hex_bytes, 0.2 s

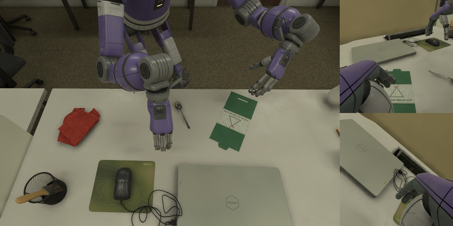R -20 584 282, -2 99 10, 9 10 -99, 89, tips 15 -5 124, 21 98 125, 4 98 125, -12 99 122. L 309 582 501, -50 86 12, 20 -2 98, 96, tips 15 12 123, 21 -106 124, 4 -106 125, -13 -107 122. Base. Camera 718, -1 86 52, 100 1 0

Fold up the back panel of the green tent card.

A2E781802808802796145800800800800800800800800800800800800800800800800800800000800800800800800800800800800800800800800800800
